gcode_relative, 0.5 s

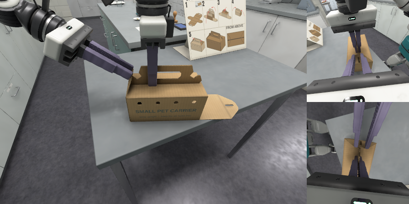R 471 -33 114, 1 0 -100, 100 -6 1, 4. L 478 35 146, -5 -82 -58, -100 6 0, 21. Base. Head -5 44. Camera 152 -7 337, 72 -6 -69, -9 -100 0

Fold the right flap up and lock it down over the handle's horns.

T1 G91 G1 X0.0 Y0.0 Z0.0 A0.0 B0.0 C0.0 S0.0
T2 G91 G1 X-1.1 Y-9.3 Z-2.7
